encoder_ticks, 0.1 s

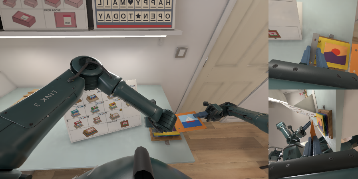R joints 67 46 -114 34 2 109 -41, 448 -333 103, -20 97 -14, 3 -14 -99, 4. L joints 97 -8 -117 101 -115 77 123, 397 -77 95, 49 7 -87, 11 -99 -2, 18. Torso joints 437. Base. Head 4 39. Camera 115 6 556, 78 5 -63, 7 -100 0
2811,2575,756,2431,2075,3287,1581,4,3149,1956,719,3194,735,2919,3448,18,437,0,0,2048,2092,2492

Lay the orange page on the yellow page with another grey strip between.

2810,2575,756,2430,2076,3287,1581,0,3134,1939,714,3174,727,2915,3450,9,437,0,0,2048,2092,2490
